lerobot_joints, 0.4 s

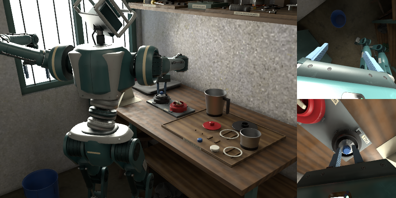R joints 77 20 -90 55 -97 80 -163, 590 -159 82, 0 0 -100, -33 94 0, 33. L joints 56 131 -56 129 111 -82 13, 195 476 285, -1 0 -100, 17 -99 0, 110. Torso joints 397. Base. Camera -1211 -536 779, 90 23 -38, 24 -97 -3
{"right_j1.pos": 77.4, "right_j2.pos": 19.9, "right_j3.pos": -90.3, "right_j4.pos": 55.2, "right_j5.pos": -97.0, "right_j6.pos": 79.7, "right_j7.pos": -163.3, "right_grip.pos": 30, "left_j1.pos": 56.0, "left_j2.pos": 130.9, "left_j3.pos": -55.8, "left_j4.pos": 129.3, "left_j5.pos": 111.0, "left_j6.pos": -82.3, "left_j7.pos": 13.3, "left_grip.pos": 100, "t1.pos": 397.5, "forward.pos": 0.0, "left.pos": 0.0, "turn_left.pos": 0.0}

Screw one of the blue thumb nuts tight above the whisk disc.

{"right_j1.pos": 77.4, "right_j2.pos": 19.9, "right_j3.pos": -90.2, "right_j4.pos": 55.2, "right_j5.pos": -97.1, "right_j6.pos": 79.8, "right_j7.pos": -160.2, "right_grip.pos": 30, "left_j1.pos": 56.0, "left_j2.pos": 130.9, "left_j3.pos": -55.8, "left_j4.pos": 129.3, "left_j5.pos": 111.0, "left_j6.pos": -82.3, "left_j7.pos": 13.3, "left_grip.pos": 100, "t1.pos": 397.5, "forward.pos": 0.0, "left.pos": -0.2, "turn_left.pos": 0.0}
